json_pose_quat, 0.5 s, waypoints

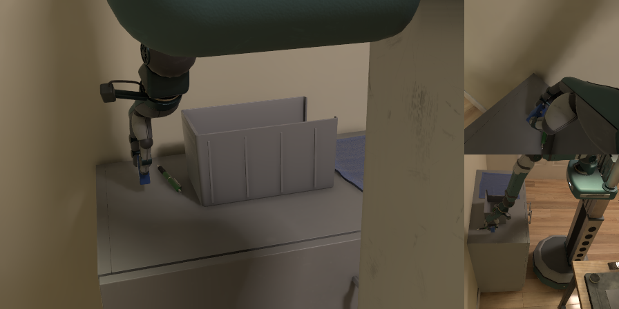R 632 166 56, -1 12 -99, 100 8 0, 22, tips 16 28 124, 21 66 125, 4 64 125. Camera -214 204 382, 91 -21 -36, -24 -97 -5
{"arm": {"position": [0.632, 0.166, 0.056], "rotation": [0.046, -0.676, -0.734, -0.042], "gripper": 0.022, "thumb": [0.016, 0.028, 0.124], "index": [0.021, 0.066, 0.125], "middle": [0.004, 0.064, 0.125]}}

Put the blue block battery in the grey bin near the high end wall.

{"arm": {"position": [0.625, 0.116, 0.174], "rotation": [0.045, -0.705, -0.706, -0.044], "gripper": 0.007, "thumb": [0.016, 0.037, 0.122], "index": [0.021, 0.061, 0.123], "middle": [0.004, 0.060, 0.124]}}
